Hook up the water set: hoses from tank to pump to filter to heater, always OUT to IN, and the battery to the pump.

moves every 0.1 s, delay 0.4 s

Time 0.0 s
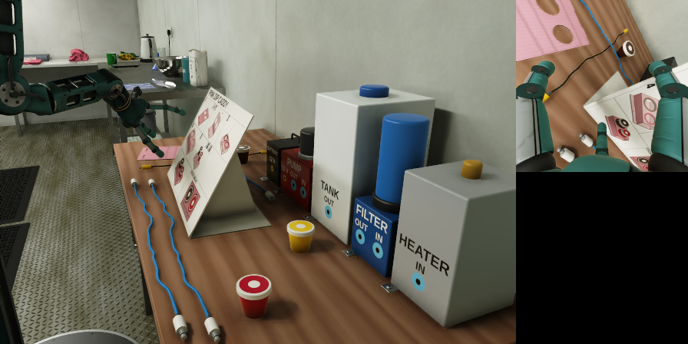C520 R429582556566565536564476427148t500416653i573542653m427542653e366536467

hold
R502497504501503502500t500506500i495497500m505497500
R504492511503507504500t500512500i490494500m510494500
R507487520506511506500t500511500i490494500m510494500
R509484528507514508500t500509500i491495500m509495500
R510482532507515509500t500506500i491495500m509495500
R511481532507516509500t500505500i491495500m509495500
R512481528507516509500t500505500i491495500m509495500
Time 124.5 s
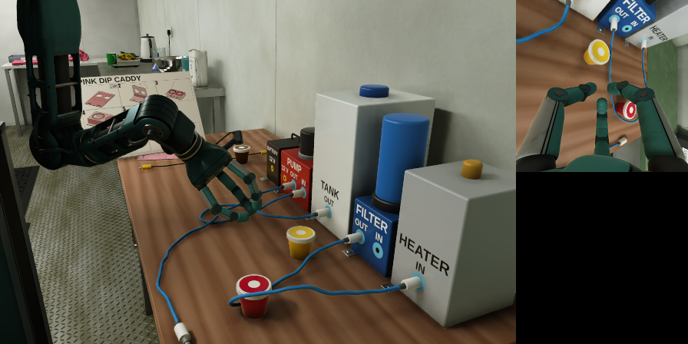C520 R493587424566570471491469405020t500481653i516509652m484509652e399560456

R472515458501518504500
R473516462501519503500
R475516468500519503500
R478515476500518503500
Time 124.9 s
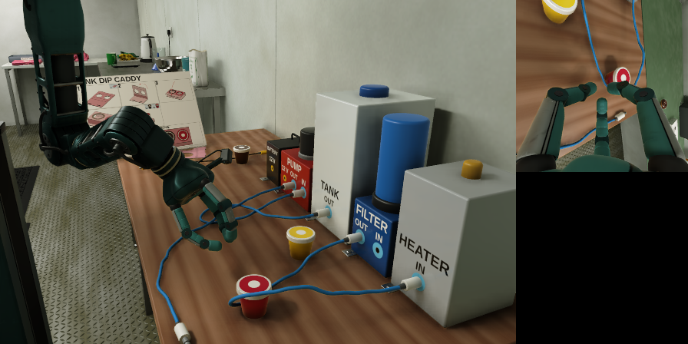C520 R482592404555573459472470409020t500481653i516509652m484509652e402560459

R483513484500516503500
R489509492500514503500
R495507497500511502500
R498503499
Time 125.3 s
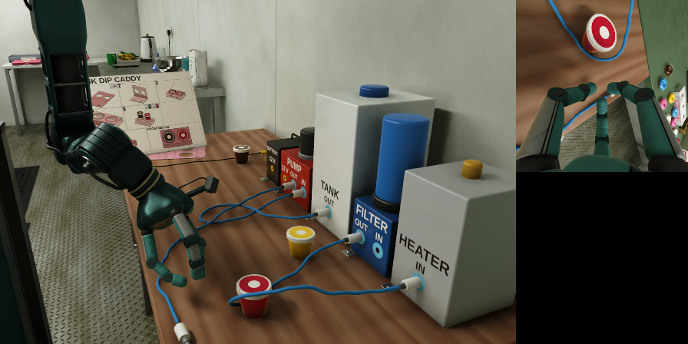C520 R470599389538576447449469419020t500481653i516509652m484509652e404560460

hold
hold
hold
R502503495500499500500
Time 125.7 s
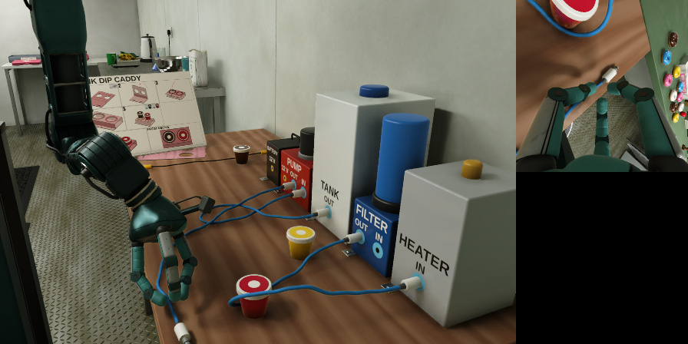C520 R466603385525577441436468430020t500481653i516509652m484509652e403560461

R505506490500497500500
R506508487500496499500
R506508487500496499500
R504509490
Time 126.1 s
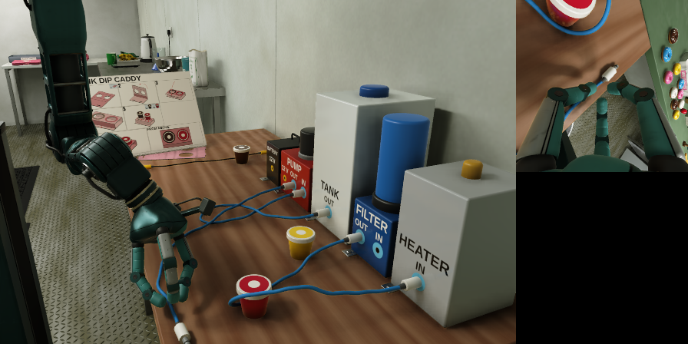C520 R466603384526577441437468430020t500481653i516509652m484509652e403560460

R503509493
R502508496
R502505498
R501503499
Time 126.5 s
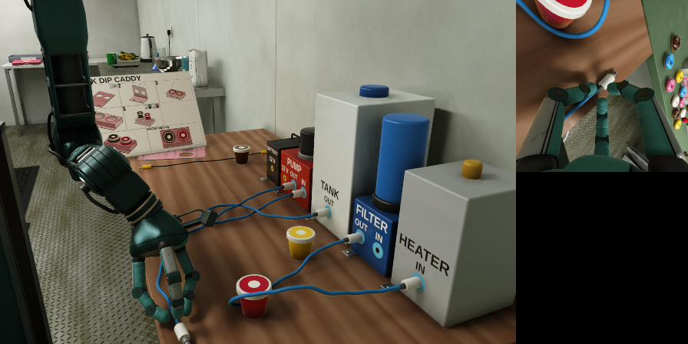C520 R468607379529577443440468427020t500481653i516509652m484509652e407561456

hold
Rt500501501i498499500m502499500
Rt500503501i496498500m504498500
R500503499t500503500
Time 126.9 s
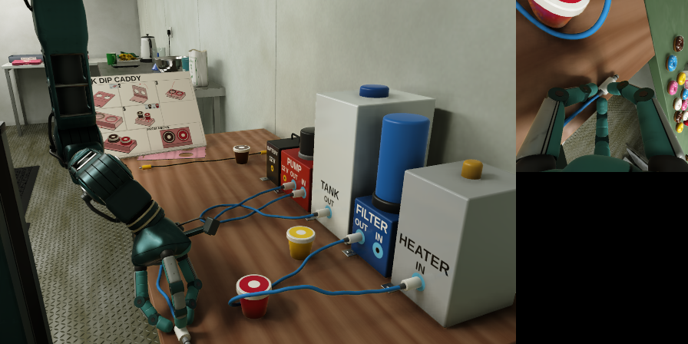C520 R469609378530576443440468427019t500483652i516509652m484509652e408561455

Rt500504500i501500500m504498500
R499503500500500501500t500504500m504498500
Rt500501500i498499499m501499499
Rt500503498i492495497m506497497
Rt500505497i490494496m507496496
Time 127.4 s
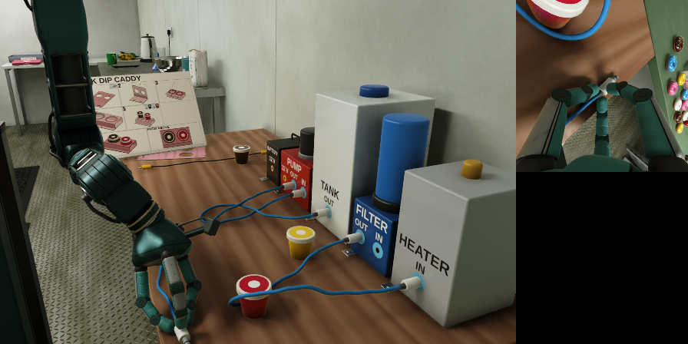C520 R469609378530576442440468427013t500486652i514508653m487507652e408561455

hold
hold
R500503501
hold
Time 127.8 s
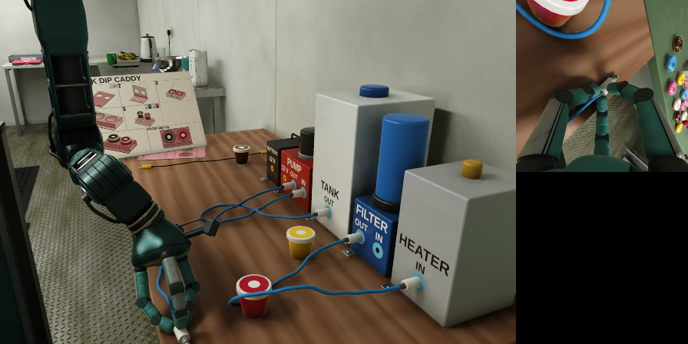C520 R469609378529576442440467427011t500488652i515509652m489507652e407561455

hold
hold
hold
R500500501
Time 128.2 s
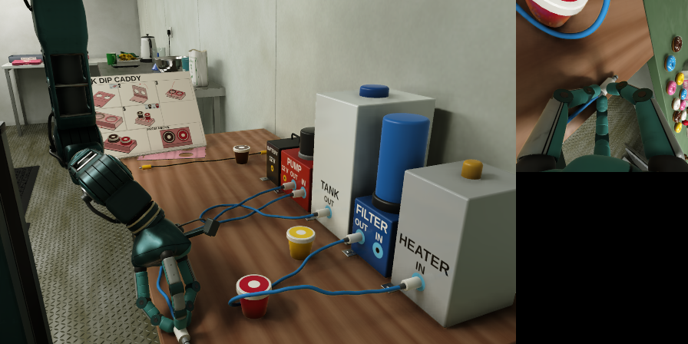C520 R469609378529576442440467427011t500489652i515508653m489506652e407561455

R500497501
R500492500
R500487500
R500485500t500503499i498499499m505497498
R500486500
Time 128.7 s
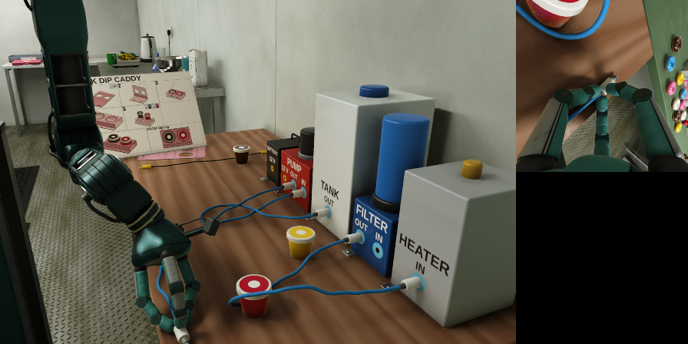C520 R469608378529576442440467427009t500489652i512507652m489506652e407561455

R500491500
hold
hold
hold
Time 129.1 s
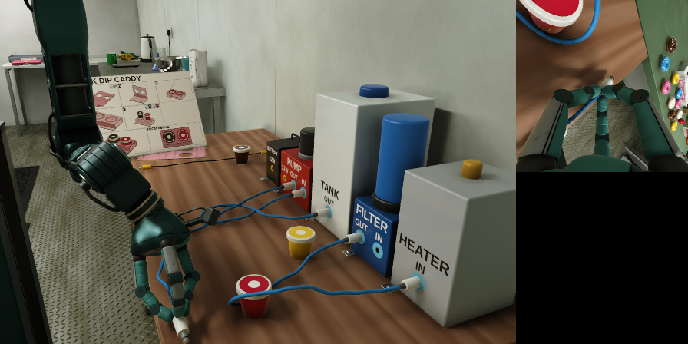C520 R469602378529576442440468427006t500489652i509505650m489506652e408561454

R505490503500494500500
R510480506499488499500
R514477507498484498500
R518479508497483498500
R522481510497483497500
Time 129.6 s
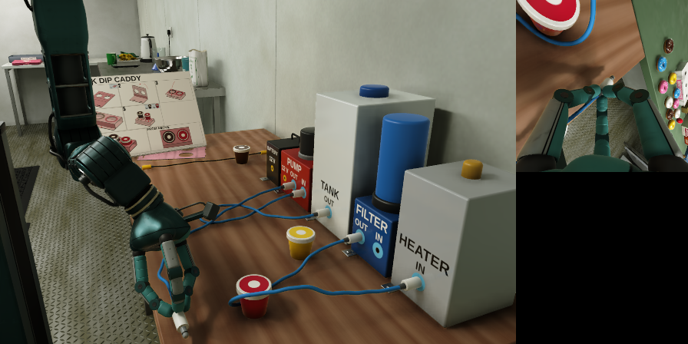C520 R469601378529577443441468426006t500488652i509505650m489506653e408561453

R525483511497482497500
R527486512497482497500
R530489513497482497500
R532492514498482497500
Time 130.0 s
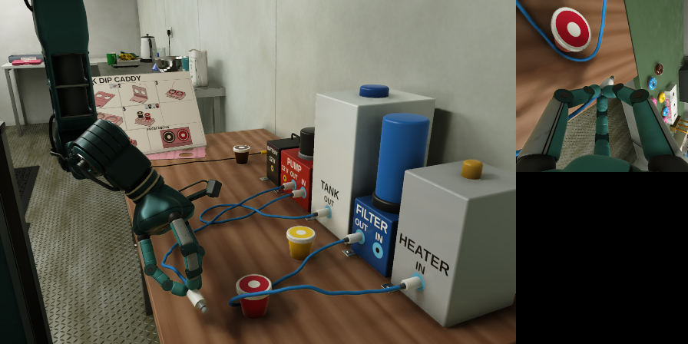C520 R477592382544574449459466416006t500488652i509505650m489506653e411562450

R534494514499482497500
R536497515499482497500
R537499515499482497500
R538502516500482498500
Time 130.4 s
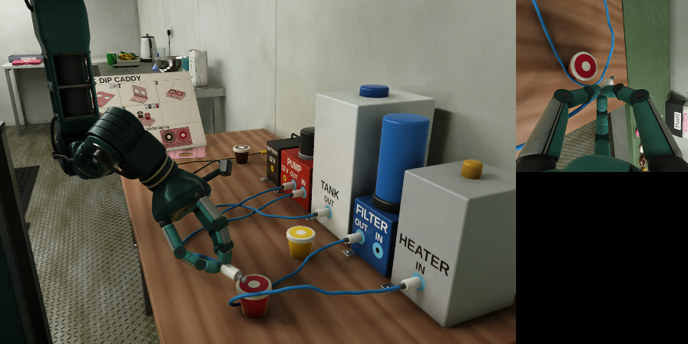C520 R489586387560569460481463409006t500488652i509505650m489506653e415562444

R538504516500482498500
R538506516500482499500
R538508516500482499500t500504498i498499499m506497497
R537511515500482499500t500505498i497498499m507496496
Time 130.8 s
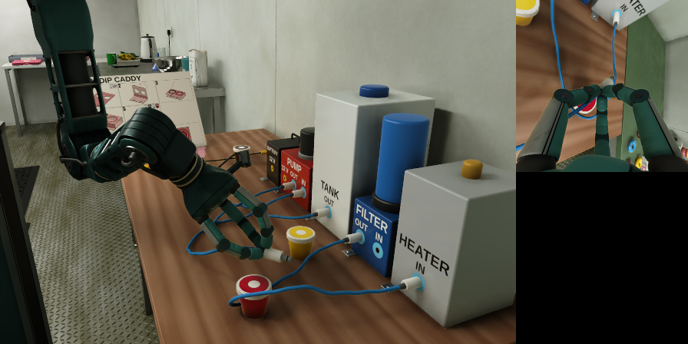C520 R505585394571566476504462408006t500488652i509505650m489506652e423560436

R535513515500482499500
R533514514500482500500
R531516513500482500500
R525516511500484500500i497498499
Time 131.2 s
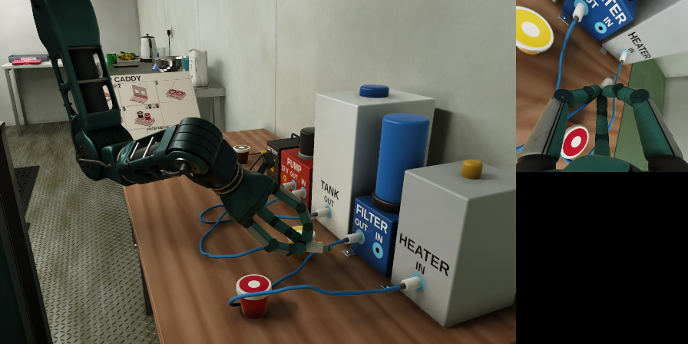C520 R522588402576564496528462412006t500488652i509505650m489506652e435556429

R519516509501486500500
R513513507501488499500
R507510505500491499500
R503506503i499499499m507496497
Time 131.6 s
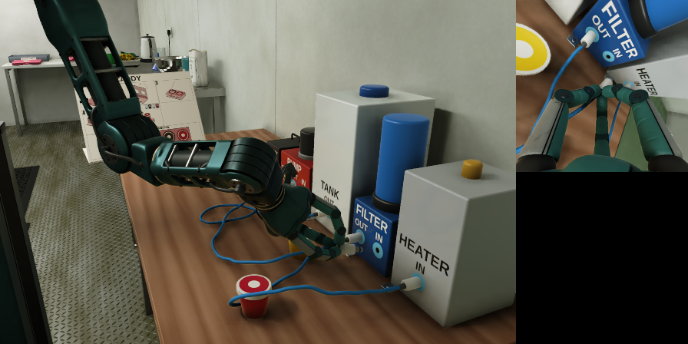C520 R536594408575564517550461422005t500489652i508504650m489506652e449549422

R501502501500499500500t500504499i499500500m505497498
hold
Rt500504498m506497497
R500499500t500505498
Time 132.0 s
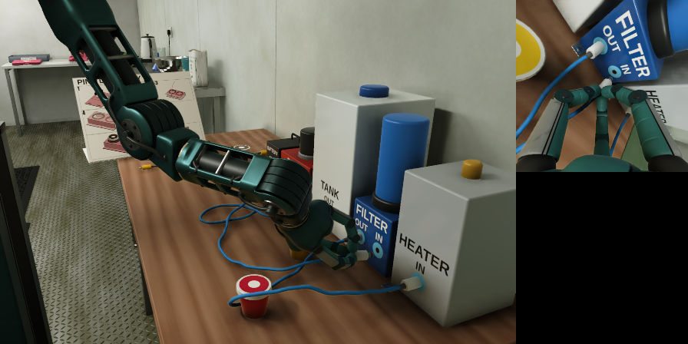C520 R541600411573563529561461431004t500489652i507504650m489506652e457543418

R501496501
R502494503
R503495503
R504499503
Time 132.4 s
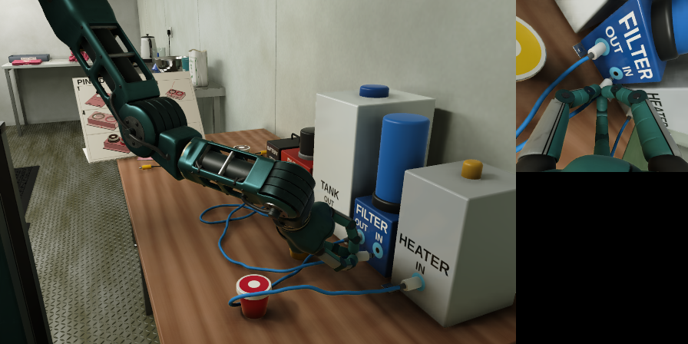C520 R541600411572562529561461431005t500489653i507504650m489506653e457543418

R505500502501499499500
R505502501502498498500
R505504499504497495500
R505506498506496492500
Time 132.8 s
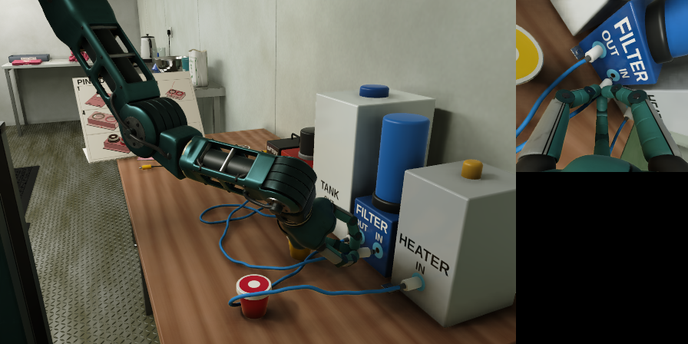C520 R542598412572563529561461431005t500489653i507504650m489506653e457542418

R506504500505497493500
R508501503i498499499m507496496
R511498506t500506497i497499499m508495496
R514497508m509495496
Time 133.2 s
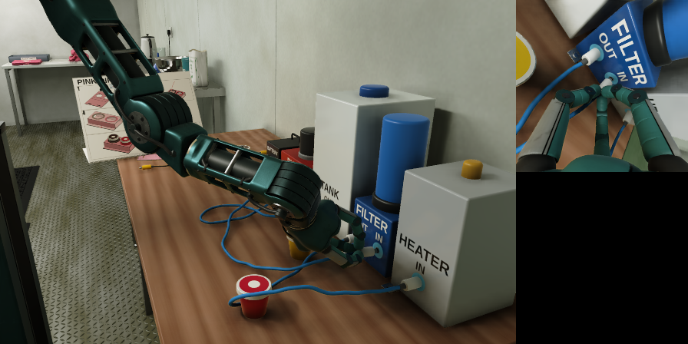C520 R544599412574557534561461431005t500489653i507504650m489506653e461538414

R515497508
R516496510i498499499
R514497509
R510498507
